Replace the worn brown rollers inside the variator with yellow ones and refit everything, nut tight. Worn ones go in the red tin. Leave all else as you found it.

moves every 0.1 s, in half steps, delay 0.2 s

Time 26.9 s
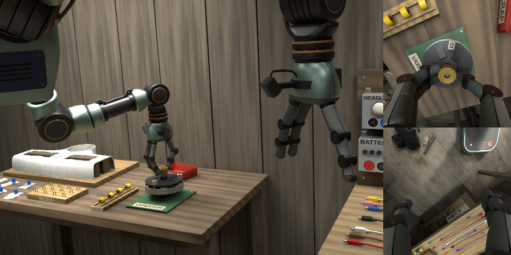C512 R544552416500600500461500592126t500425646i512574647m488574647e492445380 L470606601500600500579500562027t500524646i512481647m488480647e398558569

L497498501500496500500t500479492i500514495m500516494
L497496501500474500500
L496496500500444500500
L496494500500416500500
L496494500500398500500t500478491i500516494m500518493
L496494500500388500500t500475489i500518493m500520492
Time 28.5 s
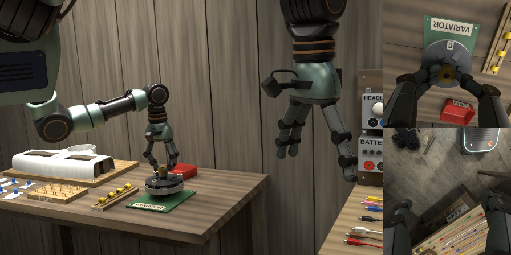C512 R544552416500600500461500592126t500425646i512574647m488574647e492445380 L470606600500600500405500530023t500521645i512481646m488480647e397558569

L496492500500388500500
L496492500500388500500
L496492500500386500500
L496492500500386500500
L496492500500384500500
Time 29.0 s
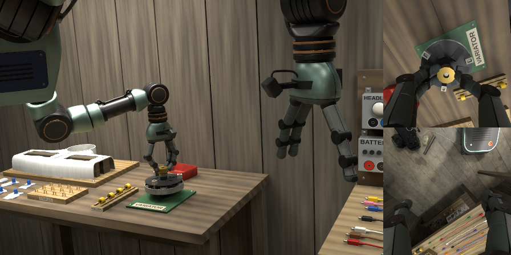C512 R544552416500600500461500592126t500425646i512574647m488574647e492445380 L470606600501600500425500434024t500521645i512481646m488480647e397558569

L496492500499384502500
L496492500499386502500
L496492500500386500500
L494492500500388500500
L494492500500386500500
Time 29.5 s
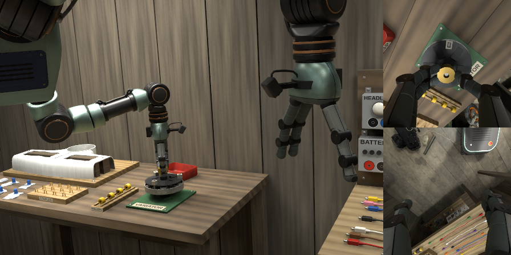C512 R544552416500600500461500592126t500425646i512574647m488574647e492445380 L471606600500600500518500402024t500521645i512481646m488480647e398558569

L496490500500386500500
L496490500500388500500
L496490500500388500500
L496490500500402500500
L496490500500426500500
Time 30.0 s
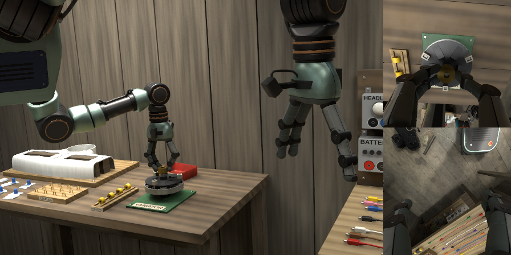C512 R544552417500600500461500592126t500425646i512574647m488574647e492445379 L471605601500600500593500462024t500521645i512481646m488480647e398558569

L496490499500456500500
hold
hold
hold
L496490499501502498500t500486495i500511496m500512496
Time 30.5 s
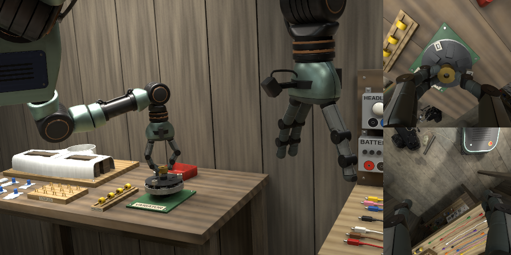C512 R544552417500600500461500592126t500425646i512574647m488574647e492445380 L471605601500600500599500517024t500521645i512481646m488480647e398558569

L496490499501504498500t500501500i500501500m500501500
Lt500501500i500498500m500499500
L498492499500508500500t500502500i500497500m500497500
L498500499500530500500t500502500i500496500m500496500
L498508499500556500500t500506500i500493500m500492500
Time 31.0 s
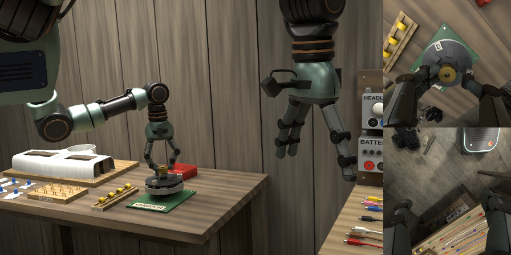C512 R544552416500600500461500592126t500425646i512574647m488574647e492445380 L470605601501600500599499516027t500524646i512480647m488479647e397558569

L496508499500580500500
L496502499500600500500t500503500i500495500m500496500
L496498499500608500500m500499499
L499498497500610500500
L499498497500610500500
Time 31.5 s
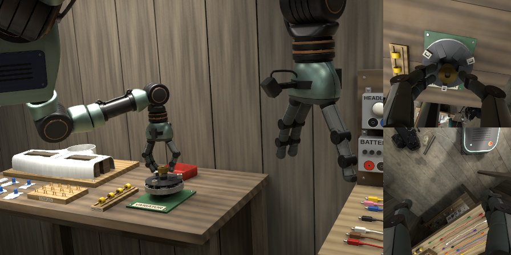C512 R544552416500600500461500592126t500425646i512574647m488574647e492445380 L470606601500600500588500452041t500530646i512472647m488471647e398558569

L496498499500612500500
L496498500501612498500
L496498500501614498500
L496498500500612500500
L497498501500614500500
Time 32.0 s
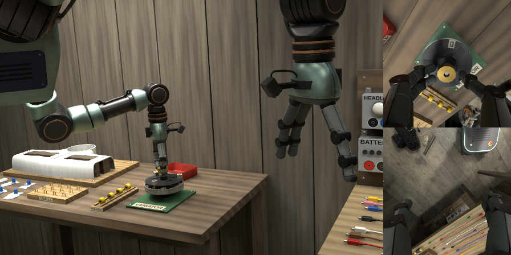C512 R544552416500600500461500592126t500425646i512574647m488574647e492445380 L470606600500600500516500401041t500530646i512472647m488472646e397558569

L497498501500614500500
L497498501500614500500
L497498501500614500500
L497498501500612500500
L497498501501614498500
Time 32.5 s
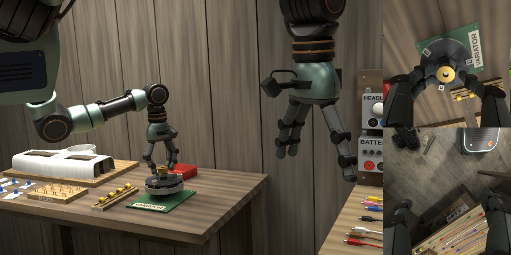C512 R544552416500600500461500592126t500425646i512574647m488574647e492445380 L470606600500600500419500442041t500530646i512472647m488472646e397558569

L497498501501614498500
L497498501500614500500
L497498501500612500500
L499498502500612500500
L499500502500614500500
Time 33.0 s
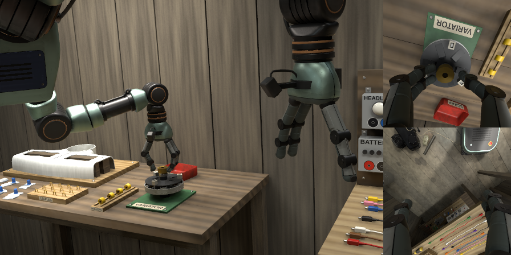C512 R544552416500600500461500592126t500425646i512574647m488574647e492445380 L470606601500600500408500539041t500530646i512472647m488472646e397558569

L500498500500612500500
L498498499501614498500
L500498500501614498500
L498500499502616501500
L500498500502612501500
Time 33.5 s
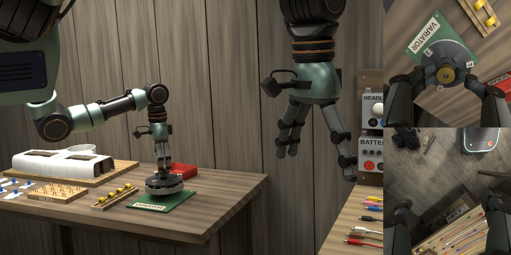C512 R544552416500600500461500592126t500425646i512574647m488574647e492445380 L470606601501600500485500599041t500530646i512472647m488472646e397558570

L500498500500610500500
L500498500500596500500
L498498499500574500500
L496498499500544500500
hold
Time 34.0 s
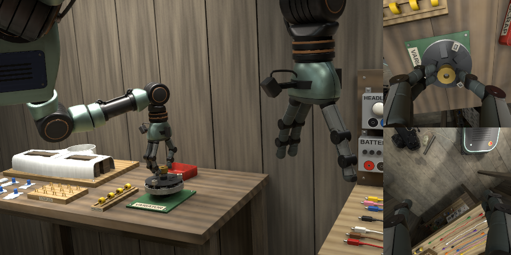C512 R544552416500600500461500592126t500425646i512574647m488574647e492445380 L471606601500600500571500571041t500530646i512472647m488472646e398558569

hold
hold
Lt500494500i500505500m500505500
hold
Lt500494500i500505500
Lt500494500i500505500m500504500
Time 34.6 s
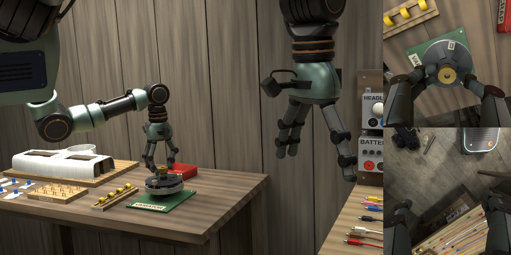C512 R544552416500600500461500592126t500425646i512574647m488574647e492445380 L470606601500600500579500561039t500529646i512472647m488472646e398558569

Lt500499499i500505500m500504500
Lt500500499i500505500m500504500
Li500505500m500499500
Li500501500m500499500
Lt500488497i500507498m500507498
Lt500480493i500513495m500515496
L500498500500486500500t500486495i500509496m500510497
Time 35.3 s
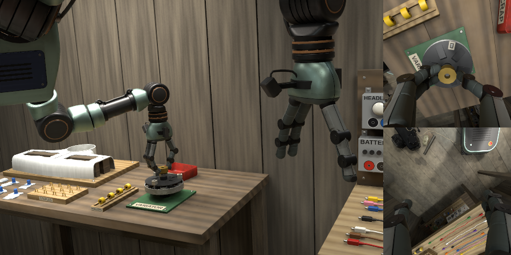C512 R544552416500600500461500592126t500425646i512574647m488574647e492445380 L470606601500600500579500562029t500525646i512481647m488478647e398558569

L498496499500460500500t500485495i500511496m500511497
L497494501501430498500t500483493i500513495m500513495
L497494501501404498500t500481493i500514495m500514495
L497494501500392500500t500479491i500516494m500516494
L497494501500386500500t500476490i500519493m500519493
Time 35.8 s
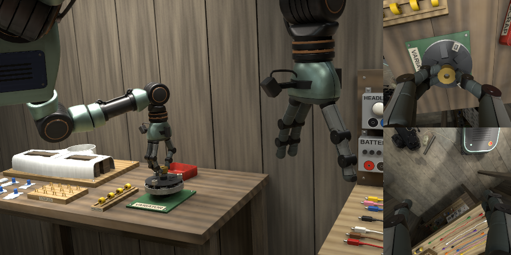C512 R544552416500600500461500592126t500425646i512574647m488574647e492445380 L470606601500600500560500580025t500522645i512482646m488480646e398558569

L497494501500386500500t500474488i500520491m500520492
L496494500500386500500t500475488
L496494500500384500500i500521491m500521492
L497494501500388500500
L497494501502386501500
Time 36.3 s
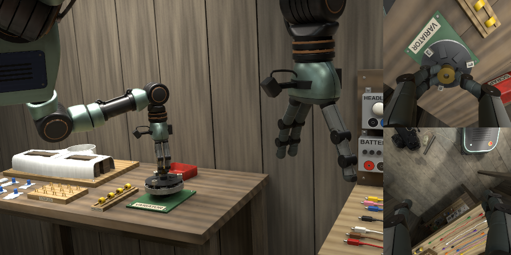C512 R544552416500600500461500592126t500425646i512574647m488574647e492445380 L470606601500600499464500593024t500521645i512482646m488480646e397558569

L495494502502386501500
L495492502500386500500
L495492502500388500500
L495492502500388500500
L495492502502386501500
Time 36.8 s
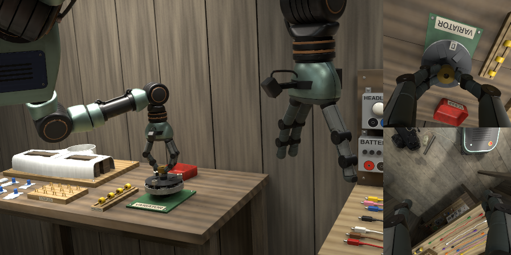C512 R544552416500600500461500592126t500425646i512574647m488574647e492445380 L470605600500600500402500519024t500521645i512481646m488479646e397558569

L495492502502386501500
L495492502500384500500
L495492502500386500500
L493492502500386500500
L493492502500384500500
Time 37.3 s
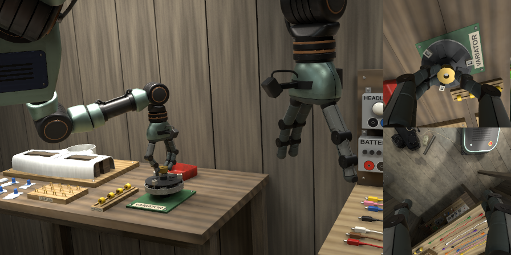C512 R544552416500600500461500592126t500425646i512574647m488574647e492445380 L471605600501600500432500427024t500521645i512481646m488480646e397558569

L493492502499386502500
L493492502499388502500
L494492500500384500500
L494492500500386500500
L494490500498388499500
